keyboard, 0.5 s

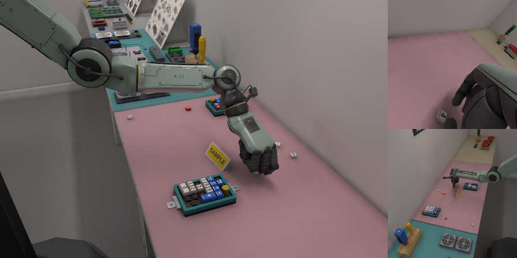R 171 579 689, 2 100 -3, 55 -4 -83, 14, tips 22 33 128, 23 79 131, 8 53 89, -14 48 79. Base. Camera 603, 0 54 84, 100 0 0

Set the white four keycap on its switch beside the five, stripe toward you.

> d6 f12 w3 x6 thumb 0 3 0 index 0 -2 0 middle 0 0 -2
